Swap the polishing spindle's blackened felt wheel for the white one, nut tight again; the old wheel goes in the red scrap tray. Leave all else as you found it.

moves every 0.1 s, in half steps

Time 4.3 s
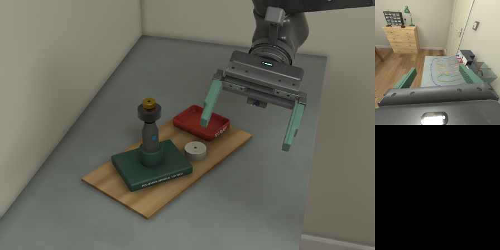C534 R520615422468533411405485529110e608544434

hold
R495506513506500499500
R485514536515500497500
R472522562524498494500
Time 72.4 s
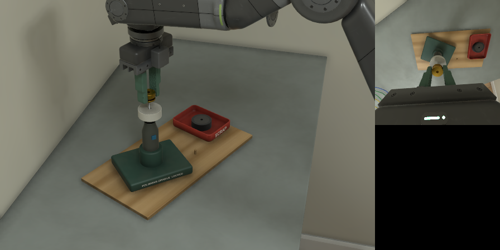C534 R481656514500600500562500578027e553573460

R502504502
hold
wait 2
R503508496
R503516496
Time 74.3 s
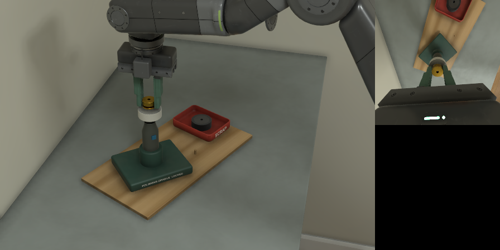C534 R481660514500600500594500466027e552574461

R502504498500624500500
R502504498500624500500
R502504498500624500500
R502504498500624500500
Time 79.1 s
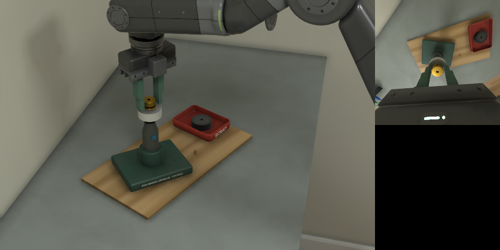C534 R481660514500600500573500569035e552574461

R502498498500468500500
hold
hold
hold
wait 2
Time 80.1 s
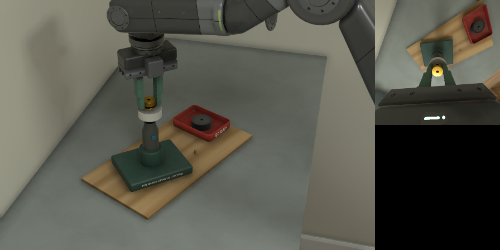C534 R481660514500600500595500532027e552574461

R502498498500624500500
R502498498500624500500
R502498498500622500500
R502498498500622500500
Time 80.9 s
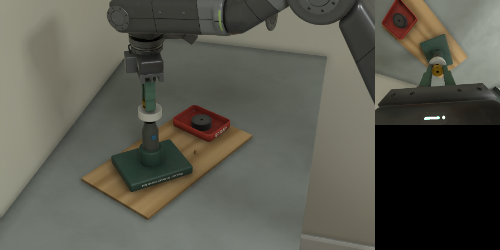C534 R481660514500600500510500400027e552574461

R502498498500624500500
R502498498500624500500
R502498498500622500500
R502498498500622500500
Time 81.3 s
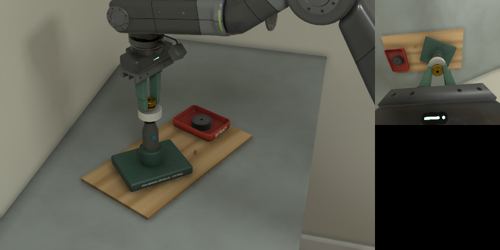C534 R481660514500600500428500430027e552574461

R502498498500624500500
R502498498500624500500
R502498498500622500500
R502500498500622500500
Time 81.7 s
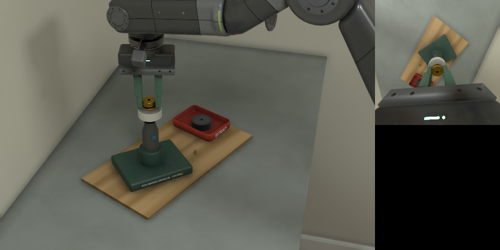C534 R481660514500600500401500513027e552574461

R502500498500624500500
R502500498500624500500
R502500498500622500500
R502500498500622500500
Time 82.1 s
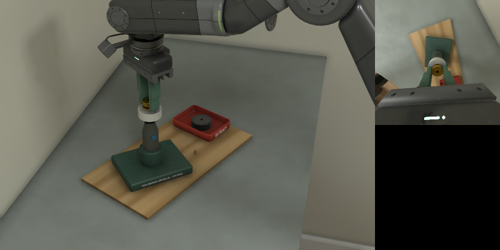C534 R481660514500600500448500586027e552574461

R502500498500624500500
R500500498500616500510
R500500498500576500508
R500500498500524500500
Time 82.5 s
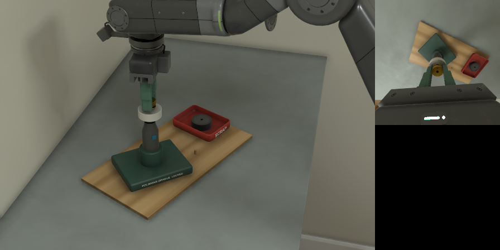C534 R481660514500600500522500597027e552574461

R502498498500458500500
R502500498500406500500
R502498498500382500500
R502498498500376500500
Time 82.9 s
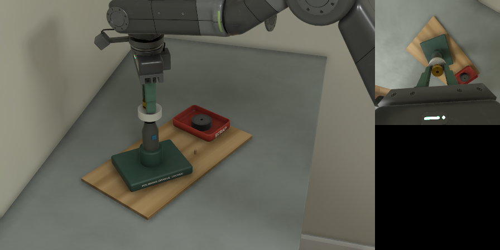C534 R481660514500600500469500595035e552574461

R500498498500376500500
R502498498500378502500
R502498498500378500500
R502496498500376500500
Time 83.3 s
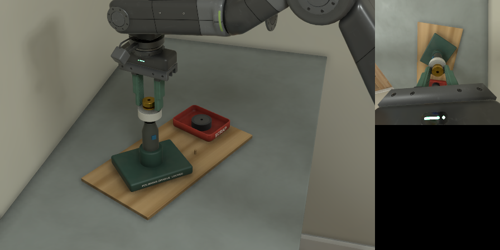C534 R481660514500600500411500545035e552574461

R500498498500376500500
R502498498500378500500
R502498498500378500500
R500498498500376500500
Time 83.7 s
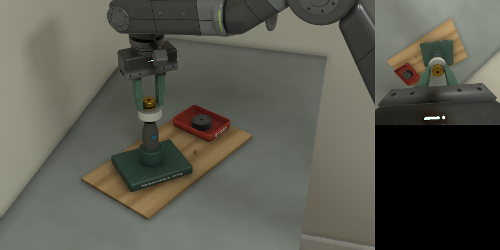C534 R481660514500600500414500448035e552574461

R500498498500376500500
R502498498500378500500
R502498498500378500500
R502498498500378500500
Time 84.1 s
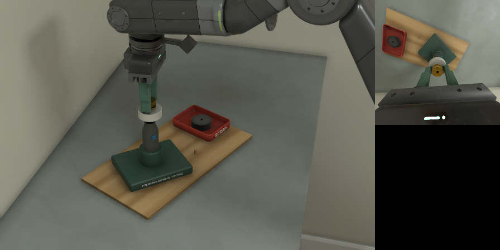C534 R481660514500600500487500401035e552574461

R502498498500376500500
R502498498500376500500
R502498498500378500500
R500498498500378500500
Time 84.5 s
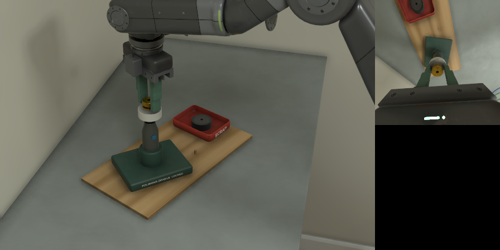C534 R481660514500600500570500429035e552574461

R500500498500378500500
R502500498500376500500
R502498498500376500500
R502498498500378502500
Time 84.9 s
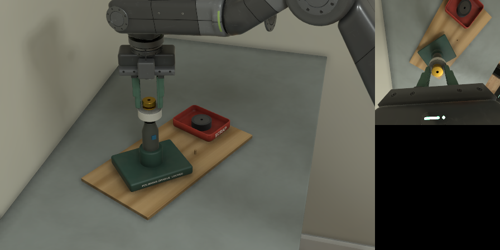C534 R481660514501600500600499499035e552574461

R502498498500378502500
R502498498500384500465
R500498498500424500500
R500498498500468500500
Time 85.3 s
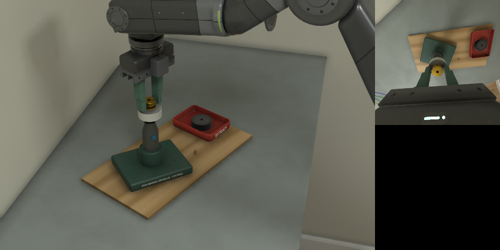C534 R481660514500600500565500576029e552574461

hold
hold
hold
hold
R502498498502550500500
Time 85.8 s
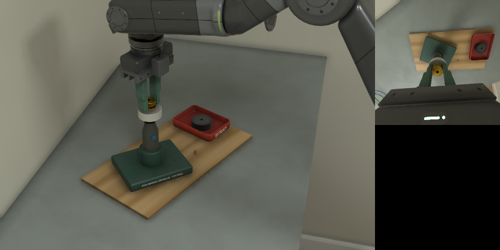C534 R481660514500600500562500578027e552574461

R502498498502600500500
R502498498500622500500
R502498498500622500500
R502498498500622500500
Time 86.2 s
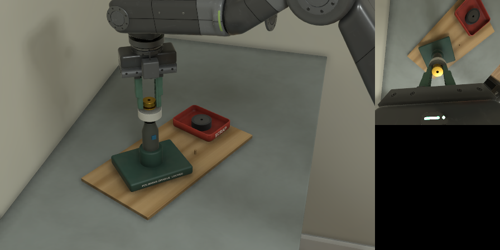C534 R481660514500600500599500510027e552574461

R502498498500624500500
R502498498500624500500
R502498498500622500500
R502498498500622500500
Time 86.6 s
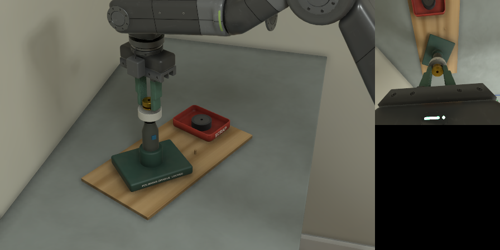C534 R481660514500600500577500437027e552574461

R502498498500624498500
R502498498500624498500
R502498498500624500500
R502498498500622500500
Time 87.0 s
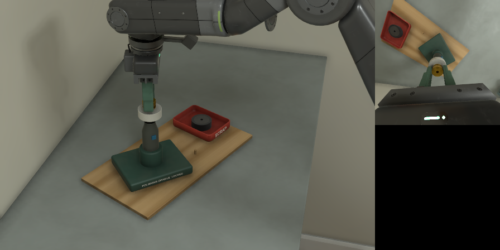C534 R481660514500600500487500401027e552574461

R502498498500622500500
R502498498500624500500
R502498498500624500500
R502498498500622500500
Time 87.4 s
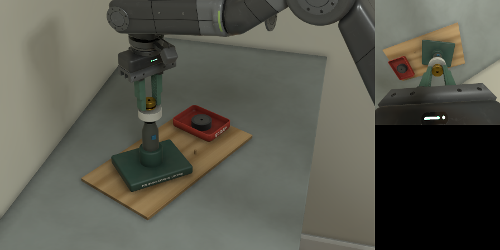C534 R481660514500600500414500448027e552574461

R502498498500622500500
R502498498500624500500
R502498498500624500500
R502498498500622500500
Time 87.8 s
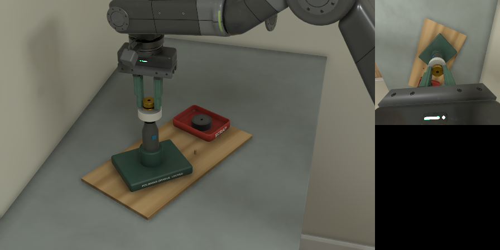C534 R481660514500600500406500535027e552574461

R502498498500622500500
R502498498500624500500
R502498498500624500500
R502498498500624500500
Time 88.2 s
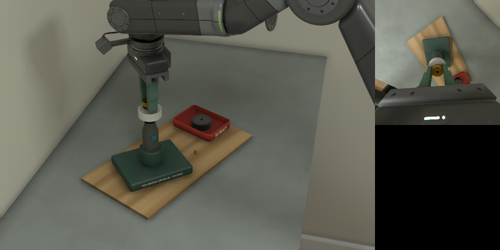C534 R481660514500600500459500591027e552574461

R502498498500614500510
R502498498500574500508
R502498498500524500500
R502498498500458500500
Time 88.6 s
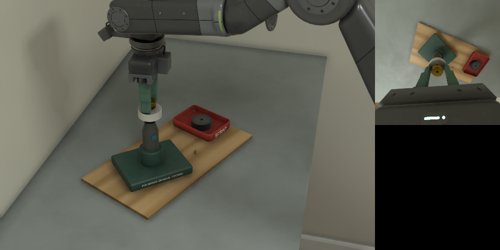C534 R481660514500600500523500597037e552574461

R500500498500406500500
R500500498500382500500
R500498498500378500500
R502498498500376500500
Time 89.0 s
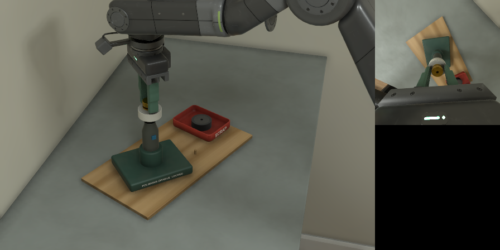C534 R481661514500600500449500586035e552574461

R502498498500376500500
R502498498500378500500
R502498498500378500500
R502498498500378500500
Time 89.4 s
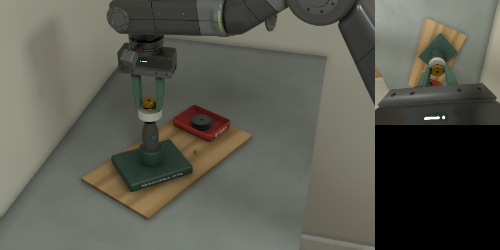C534 R481660514500600500401500513035e552574461

R502498498500376500500
R500498498500376500500
R500498498500378500500
R502498498500378500500
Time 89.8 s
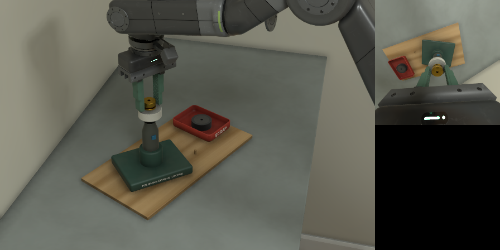C534 R481660514500600500428500430035e552574461

R502498498500376500500
R502498498500376500500
R502498498500378500500
R502500498500378500500
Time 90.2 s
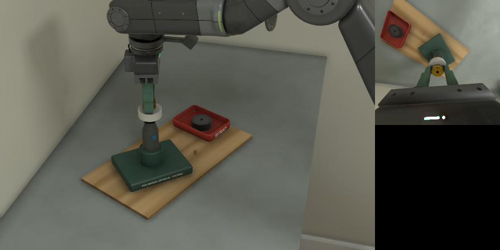C534 R481660514500600500510500401035e552574461

R502498498500378500500
R500498498500378500500
R500498498500376500500
R502500498500376500500
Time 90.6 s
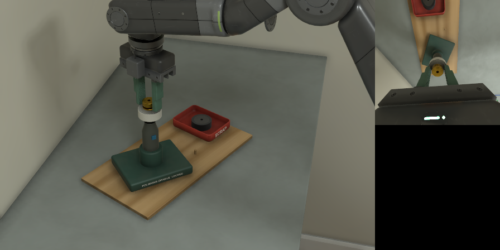C534 R481660514500600500584500446035e552574461

R502498498500378500500
R502498498500378500500
R502498498500376502500
R502498498500376502500
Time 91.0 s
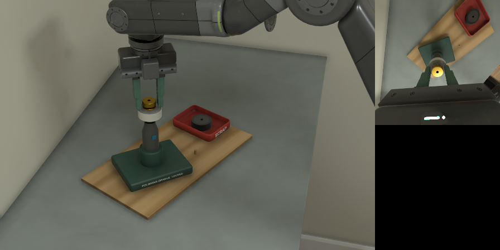C534 R481661514500600500595500532035e552574461

R502498498500386500465
R500498498500426500500
R500498498500468500500
hold
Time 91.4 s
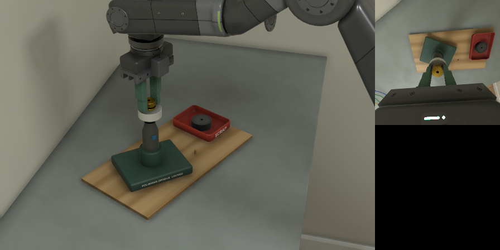C534 R481660514500600500563500577029e552574461

hold
hold
hold
R502498498500550500500
R502498498500600500500
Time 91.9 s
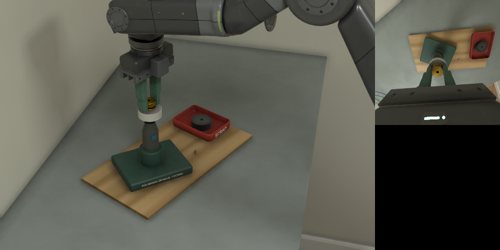C534 R481660514500600500565500576027e552574461

R502498498502622500500
R502498498502622500500
R502498498500622500500
R502498498500622500500
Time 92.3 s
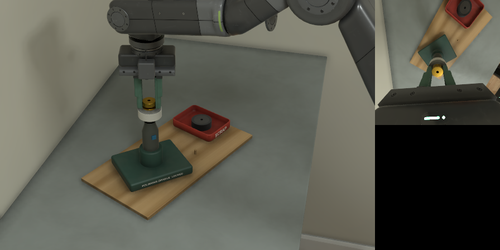C534 R481660514500600500599500488027e552574461

R502498498500624500500
R502498498500624500500
R502498498500622500500
R502498498500622500500
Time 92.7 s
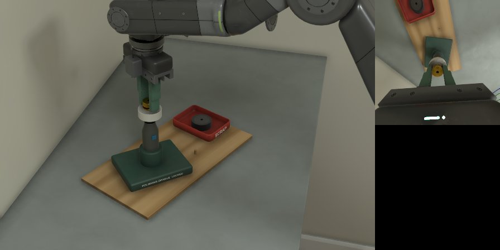C534 R481661514500600500561500421027e552574461

R502498498500624500500
R502498498500624500500
R502500498500622500500
R502500498500622500500
